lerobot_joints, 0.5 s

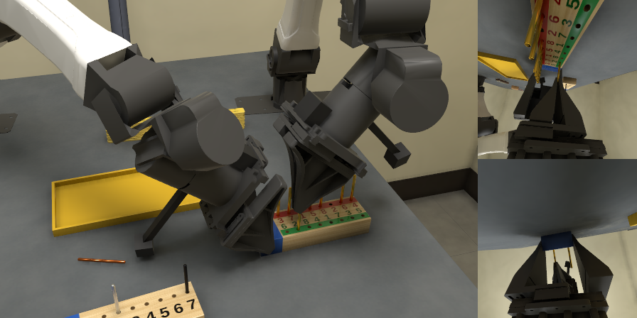R joints 44 57 55 33 51 -41, 427 175 16, -12 77 -63, -99 -15 0, 50. L joints -1 19 99 54 49 -77, 436 226 66, 12 -65 -75, 98 18 0, 2. Camera 900 81 461, -82 12 -56, 15 99 0
{"right_j1.pos": 44.2, "right_j2.pos": 56.7, "right_j3.pos": 54.5, "right_j4.pos": 33.2, "right_j5.pos": 50.6, "right_j6.pos": -41.3, "right_grip.pos": 66, "left_j1.pos": -0.7, "left_j2.pos": 18.8, "left_j3.pos": 98.6, "left_j4.pos": 54.1, "left_j5.pos": 49.3, "left_j6.pos": -77.2, "left_grip.pos": 3}

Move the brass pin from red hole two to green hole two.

{"right_j1.pos": 44.1, "right_j2.pos": 56.7, "right_j3.pos": 54.5, "right_j4.pos": 33.2, "right_j5.pos": 50.6, "right_j6.pos": -41.3, "right_grip.pos": 53, "left_j1.pos": -0.6, "left_j2.pos": 18.8, "left_j3.pos": 98.6, "left_j4.pos": 54.1, "left_j5.pos": 49.3, "left_j6.pos": -77.0, "left_grip.pos": 25}
